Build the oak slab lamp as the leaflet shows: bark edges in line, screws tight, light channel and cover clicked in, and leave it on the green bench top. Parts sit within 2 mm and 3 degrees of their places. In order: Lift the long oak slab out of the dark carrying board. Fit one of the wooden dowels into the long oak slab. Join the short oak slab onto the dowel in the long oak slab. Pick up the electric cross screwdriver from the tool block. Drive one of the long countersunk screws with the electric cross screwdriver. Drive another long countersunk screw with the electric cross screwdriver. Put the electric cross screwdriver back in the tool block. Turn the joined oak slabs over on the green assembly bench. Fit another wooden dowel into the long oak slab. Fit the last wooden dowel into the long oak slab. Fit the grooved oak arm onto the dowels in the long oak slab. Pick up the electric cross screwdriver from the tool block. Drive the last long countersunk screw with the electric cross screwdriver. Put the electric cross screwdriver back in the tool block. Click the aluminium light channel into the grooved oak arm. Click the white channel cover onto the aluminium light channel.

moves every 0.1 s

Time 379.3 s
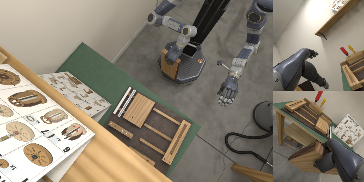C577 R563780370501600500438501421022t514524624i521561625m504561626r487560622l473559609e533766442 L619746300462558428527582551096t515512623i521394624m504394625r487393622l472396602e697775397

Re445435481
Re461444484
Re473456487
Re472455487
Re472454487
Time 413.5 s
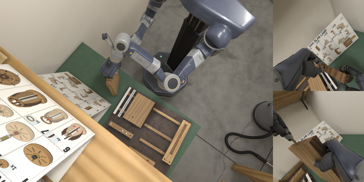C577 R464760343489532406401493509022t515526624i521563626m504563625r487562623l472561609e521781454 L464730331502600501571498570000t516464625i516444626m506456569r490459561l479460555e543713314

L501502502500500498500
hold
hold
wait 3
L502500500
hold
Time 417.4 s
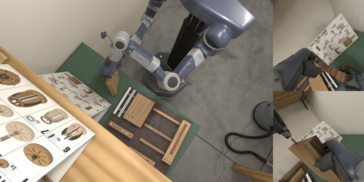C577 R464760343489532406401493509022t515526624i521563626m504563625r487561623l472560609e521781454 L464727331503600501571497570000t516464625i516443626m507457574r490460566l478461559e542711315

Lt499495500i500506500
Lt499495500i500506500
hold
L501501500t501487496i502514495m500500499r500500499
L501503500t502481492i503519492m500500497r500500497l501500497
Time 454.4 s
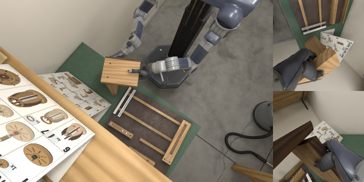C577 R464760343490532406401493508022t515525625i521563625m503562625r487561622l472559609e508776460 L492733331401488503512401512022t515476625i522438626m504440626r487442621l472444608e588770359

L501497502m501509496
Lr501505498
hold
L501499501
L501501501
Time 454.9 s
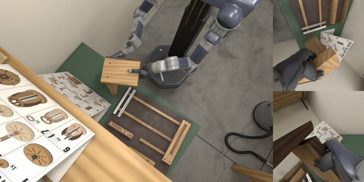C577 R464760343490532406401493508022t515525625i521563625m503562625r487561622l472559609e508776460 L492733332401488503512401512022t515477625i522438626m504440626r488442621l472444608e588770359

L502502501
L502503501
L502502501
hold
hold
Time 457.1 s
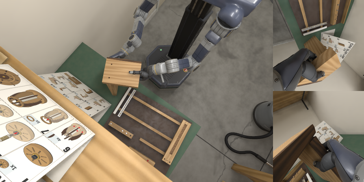C577 R465760343490532406401492508022t514525625i521562625m503562625r487561622l471559609e508776460 L493739332401485503515402513022t516480625i520443625m506444625r488446620l473445608e592774364

L498519502
L497520502
L496519502
L495519502
hold
L495517502
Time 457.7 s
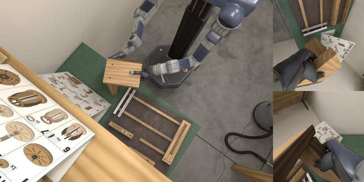C577 R465760343490532406401492508022t514525625i521562625m503562625r487561622l471559609e508776459 L494740331401484503516402513022t516482625i520445625m506446624r488448620l473445608e594775365

L495514502
L494510502
L494505502
L495500502
L497497502
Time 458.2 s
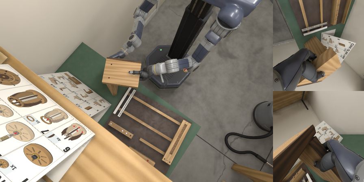C577 R464760343490532406401493508022t514525625i521562625m503562625r487561622l471559609e507776460 L493739332401487503514402512021t516481625i520444625m506445625r488447620l473445608e592773363

L499495502
L500496502
L501497501t506448476i499527487m499515493r500504498
hold
hold
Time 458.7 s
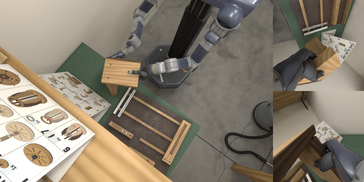C577 R464760343490532406401493508022t514525625i521562625m503562625r487561622l471559609e508776460 L492738332401488503512401512021t516478625i521441626m503443626r488445620l473445608e590773362

L501499502t504459485i499522490m501512494r500504499
Lt501486497i499508497m501504498r500501500
Lt500501500i501499500m501499500r500499500l500499500
Lt501502500i503498500m501498500r501498500l500498500
Lt500503500i501497500m500497500r500497500l500496500
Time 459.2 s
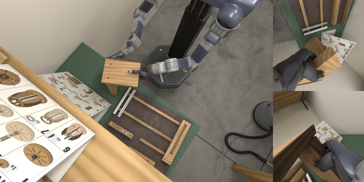C577 R464760343490532406401493508022t514525625i521562625m503562625r487561622l471559609e508776460 L492738332401488503512401512026t516481625i520439626m504441626r488443621l473444608e591773362

L501499501500500500500t500504500i501496500m500496500r500496500l500495500
Lt500506499i501487499m500487499r500486500l498484501
L501500500t500511499i501478498m500479499r500481501l498481502
Lt500511500i500480500m500482500r500477501l499477501
Lt500506500i500488500m500486500r500485501l500484500
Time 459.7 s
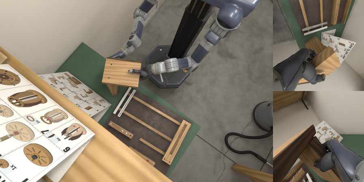C577 R465760343490532406401493508022t514525625i521562625m503562625r487561622l471559609e508776460 L492738332401488503512401512057t515491624i521418625m504421625r488423622l472422610e591773362

Lr500491500l501491499
Lt500499500l501496499
Lm500499500
hold
hold
L505499501
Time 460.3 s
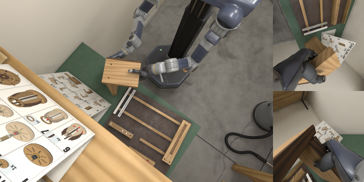C577 R464760343490532406401493508022t514525625i521562625m503562625r487560622l471559609e508776460 L492738332401488503512401512063t515493624i521414625m504414625r488414622l473412609e591773362

L509499500
L516499498
L522499498
L528500497
L531500496
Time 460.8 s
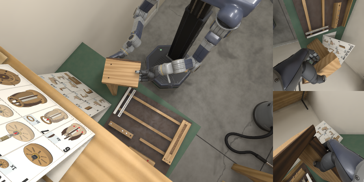C577 R464760343490532406401493508022t514525625i521562625m503562625r487560622l471559609e508776460 L503738330401488503512401512063t515493624i521414625m504414625r488414622l473412609e595775364

L529499497
L524499498
L518500499
Rt503538484l500498499 L511500500
L506499500
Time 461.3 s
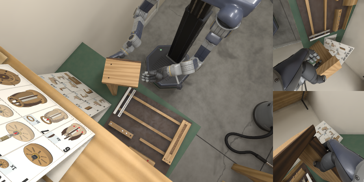C577 R464760343490532406401493508022t515525625i521562625m503562625r487560622l471559609e508776460 L513738329401488503512401512063t515493624i521414625m504414625r488414622l473412609e599777366

L502499500e503499496
Le502499496
hold
hold
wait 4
L503500496498500499500t500508500i500492500m500492500r500492500l500494498
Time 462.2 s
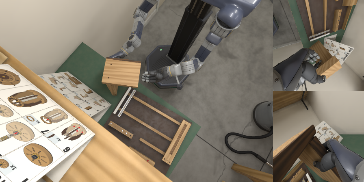C577 R464760343490532406401493508022t515525625i521562625m503562625r487561622l471559609e508776460 L513738329401488503512401512063t515493624i521414625m504414625r488414622l473412609e600777365

L505501489496499498500t500510500i500490500m500490500r500490500l500493498
L509502479493497496500l500494498
L513502470490496494500l499496498
L516503463487496492500
L518504458485495492500
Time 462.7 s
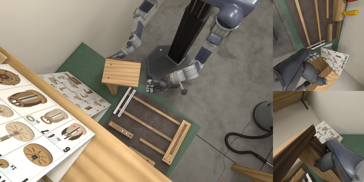C577 R464760343490532406401493508022t515525625i521562625m503562625r487560622l471559609e508776460 L519740313400499499500405530083t515503624i521404625m504404625r488404622l473406607e600775361

L519504458484495492500
L521504459483495492500
L522504460483495492500
L523505462484495492500
L525505464483495493500
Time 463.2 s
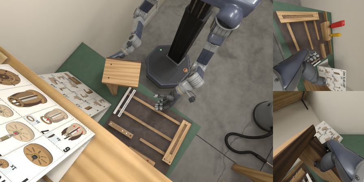C577 R464760343490532406401493508022t515525625i521562625m503562625r487561622l471559609e508776460 L531743290401513489483419557083t515503624i521404625m504404625r488404622l473406607e603774356

L526505465483495494500e513502501
L528505466483496495500
L530504466482496495500
L533503466482496495500
L535503466483497495500
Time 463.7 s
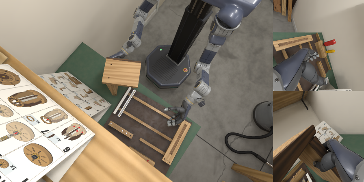C577 R465760343490532406401493508022t515525625i521562625m503562625r487561622l471559609e508776460 L547746271404517477472444578083t515503624i521404625m504404625r488404622l473406607e610775358

L537502465483498495500
L539501464483498495500
L540500463484499495500
L539498463485500495500e514494488
Rm501492496l502498500 L539496462486501495500
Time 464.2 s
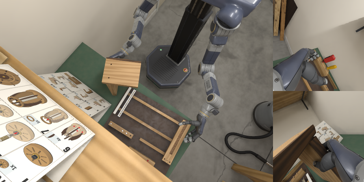C577 R464760343490532406401493508022t515525625i521562625m503562625r487561622l471559609e508776460 L568747250406519471467473590083t515503624i521404625m504404625r488404622l473406607e616774355

L539496462487501494500
L538495461488502494500
L537494461489503494500
L534493465490503495500
L528494471492502495500
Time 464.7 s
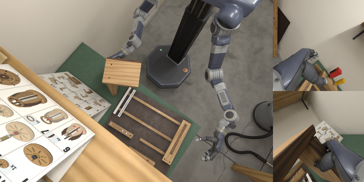C577 R465760342490532406401492508022t515525625i521562625m504562625r487561622l472559609e508776460 L588744229407523472470495595083t515503624i521404625m504404625r488404622l473406607e623765342

L519495480495502496500
L512496488497501498500
L506498495498500499500
hold
hold
hold
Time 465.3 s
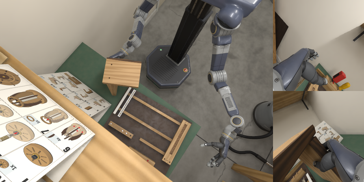C577 R465760342490532406401492508022t515525625i521562625m504562625r487561622l472559609e508776460 L593744224407524472472500596083t515503624i521404625m504404625r488404622l473406607e626759337

Rm501492497l500497499
L499498502
L498498502
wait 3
R501499502
R503499502 B502500498
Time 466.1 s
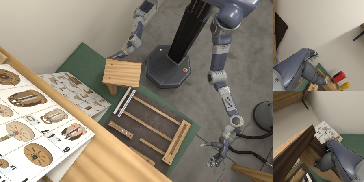C577 R465760342490532406401492508022t515525625i521562625m505562625r487561622l472559609e508776460 L592744224407524472471500596083t515503624i521404625m504404625r488404622l473406607e625759337

R505499502500499499500 B504501495
R506499502 B506502493
R508499501500498500500 B507503491
R512499501 B509503489
R514499501500498499500 B511503488
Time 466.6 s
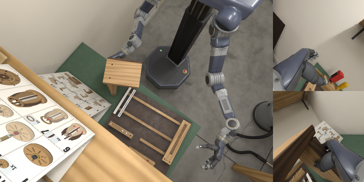C577 R465760343489532406401492508022t514525625i521562625m505562625r487561622l472559609e509777459 L585744221406524475474500597083t515503624i521404625m504404625r488404622l473406607e621759333

R514499501500497499500 B512503486
R515499501500496500500t504539484i499480492 B513504485
R516499501500497500500 B514504484
R519499500500497499500 B515504483
R519499500499496499500e505502502 B515504482
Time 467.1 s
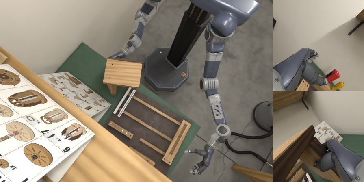C577 R465760342489533406401492508022t514525625i521561625m505562625r487561622l472559609e511779458 L569744215405524481480500598083t515503624i521404625m504404625r488404622l473406607e611759324

R519499500499496500500e505502503 B515504482
R518499500500497500500 B515504482
R518499500500496499500 B515505482
R517499501500496499500 B515505483
R517499501500497499500 L501499502 B514504484
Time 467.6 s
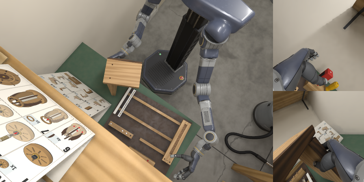C577 R465760342490532406401492508022t514525625i521561625m505562625r487561622l472559609e513780457 L549744209404524487487500599083t515503624i521404625m504404625r488404622l473406607e599759316

R515499500500497500500 B512503486
R513499501 B511503487
R512499501499498499500 B510503489
R510499501500498499500 B508502491
R508499501 B506502493
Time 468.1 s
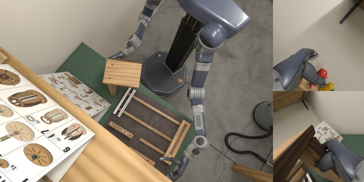C577 R465760342490532406401492508022t514525625i521561625m505562625r487561622l472559609e516781456 L536744206403524491491500600083t515503624i521404625m504404625r488404622l473406607e591759310

R505499502t505539484i499481492m500493497 B504501495
R503499502499499499500 B503501497
hold
hold
hold
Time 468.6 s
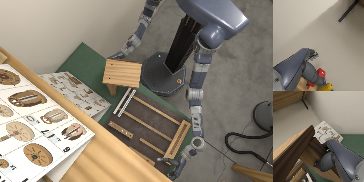C577 R464760342490532406401493508022t514525625i520561625m505562625r487561622l472559609e517782455 L533744205403524492492500600083t515503624i521404625m504404625r488404622l473406607e589759309

R500498502 L498502502
R499499502 L494506502
R498499503 L489511502
R498499503500500498500 L486514501
R497499503 L483517501
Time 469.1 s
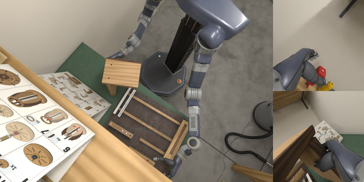C577 R464760342491532406401494508022t514525625i520562625m505562625r487561622l472559609e516781455 L528750205403524493492500600083t515503624i521404625m504404625r488404622l473406607e587760310

R497499503499500498500 L481517501
R497499503499500497500 L481515502
R498499503t506540483r501495498 L481513501
R499499502 L481512501
R499499502500500499500 L482511500
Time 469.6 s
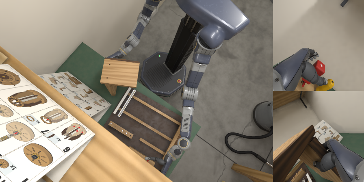C577 R462760342491532406400496508022t515525625i520562625m505562625r487561622l472559609e515781455 L517758205403524493492500600083t515503624i521404625m504404625r488404622l473406607e582760310

L483511501
L485510501
L487509501
L489509500
L491508501
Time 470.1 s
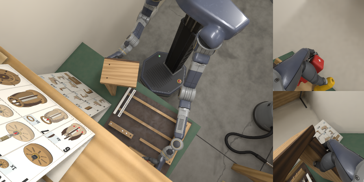C577 R462760342492532406400496508022t515525625i520562625m505562625r487561622l472559609e514781455 L509764204403524493492500600083t515503624i521404625m504404625r488404622l473406607e577759310

L493506501
L495504501
L497502502
L499500502
hold
hold
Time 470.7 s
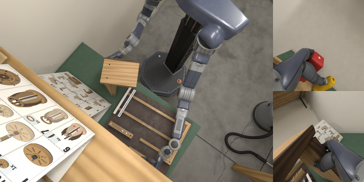C577 R462760342492532406400496507022t515525625i520562625m505562625r487561622l472559609e514781455 L507766204403524492492500600083t515503624i521404625m504404625r488404622l473406607e576758309

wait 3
L501498502
hold
hold
Lt500495500i500505500m500504500r500503500l500505502
Li500506500m500505500r500504500l500506502
Lt500495500i500506500m500505500r500504500l500506501
L501498501t499495500i500506500m500505500r500504500l500504500
Lt499495500i500506500m500505500r500504500l500504500
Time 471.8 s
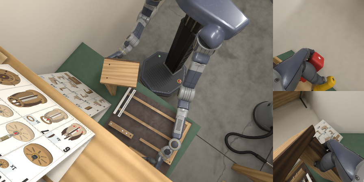C577 R462760342492532406400496507022t515525625i520562625m505562625r487561622l472559609e514781455 L507766204403524493492500600071t515497624i521411625m504410625r488409622l473414609e576758309

Lt500495500i500506500m500505500r500504500l499505500
Lt500495500i500506500m500505500r500505500l500505500
Lt500495500i500505500m500505500r500505500l500504500
Lt500495500i500505500m500505500r500505500l500505500
Lt500495500i500505500m500505500r500505500
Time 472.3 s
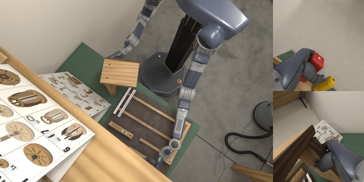C577 R462760342492532406400496507022t515525625i520562625m505562625r487561622l472559609e514781455 L508766204403524492492500600055t515489624i521420625m504418625r488416622l473421609e576758309

Lt500496500i500505500m500505500r500505500l500504500
Lt500496500i500505500m500505500r500505500l500504500
Lt500496500i500505500m500505500r500505500l500504500
Lt500496500i500504500m500505500r500505500l500505500
Lt500496500i500504500m500505500r500505500l500505500
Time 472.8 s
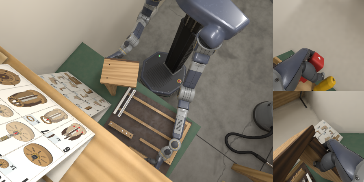C577 R462760342492532406400496507022t515525625i520562625m505562625r487561622l472559609e514781455 L508766204403524492492500600041t515483624i521428625m504426625r488424622l473427609e576758309

Lt500496500i500504500m500505500r500505500l500505500
Lt500501500i500504500m500505500r500505500l500499500
Lt500501500i500504500m500505500r500505500
Rt507539483i500481493m500493497r501496499l502496499 Li500504500m500505500r500505500
Li500504500m500505500r500506500
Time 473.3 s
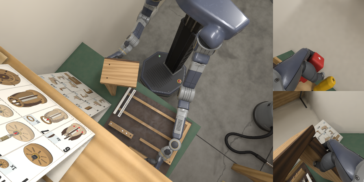C577 R462760342492532406400496508022t515525625i521562625m505562625r487561622l472559609e514781455 L508766204403524493492500600034t515483624i521434625m504433625r488431622l473428609e576758309

Li500504500m500505500r500506500
Li500504500m500505500r500506500
Li500499500m500505500r500506500
Lm500505500r500506500
Lm500505500r500506500
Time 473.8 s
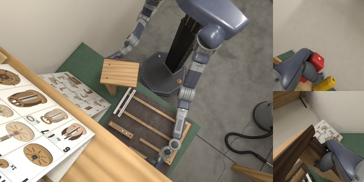C577 R462760342492532406400496508022t516525625i522562625m504562625r488561622l473559609e514781455 L508766204403524493492500600029t515483624i521436625m504441625r488441622l473427609e576758309

Lm500505500r500506500
Lm500505500r500506500
Lm500505500r500505500
Lt500491499i500503499m500501499r500499499
Lt501484497i500506498m500501498
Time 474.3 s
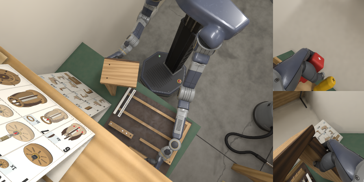C577 R462760342492532406400496507022t516525625i522562625m504562625r488561622l473559609e514781455 L508766204403524492492500600025t515482624i521436625m504448625r488447622l473427609e576758309

Lt501479496i500508498m500501498l500501500
Lt501485497r500503499
Li499507499m500502500r500504498l500502500
Lt500489498
Ll500503500
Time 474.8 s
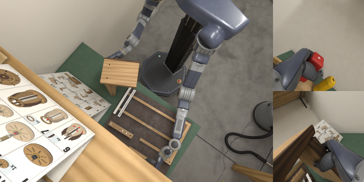C577 R462760342492532406400496507022t516525625i522562625m504562625r488561622l473559609e514781455 L507766204403524492492500600014t516474623i521439624m504450624r487446621l472428609e576758309

Rt506539484l500497499 Lr501502499
Lt501481495i500511496m501503498r501503499l501503500
Lt502475492i500514495m501504497r501504499l501503500
Ll501504500
Lt501476493i500510497m500502499
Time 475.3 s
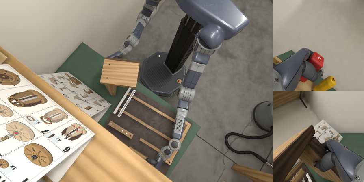C577 R462760342492532406400496507022t515525625i522562625m504562625r488561622l472559609e514781455 L507766204403524492492500600009t516472622i521442623m505453621r488446621l473429609e576758309

L500497502m500500501r500505498
L500495502
L501490502
L501485502
L501481502m500502499
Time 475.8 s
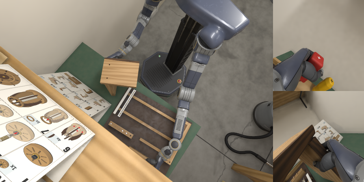C577 R462760342492532406400496507022t515525625i522562625m504562625r488561622l472559609e514781455 L507764204403524492492500600010t516472622i521442623m505452623r488447621l473429609e576758309

L501476502
L501475502
L501475502
L500476503
L500475502
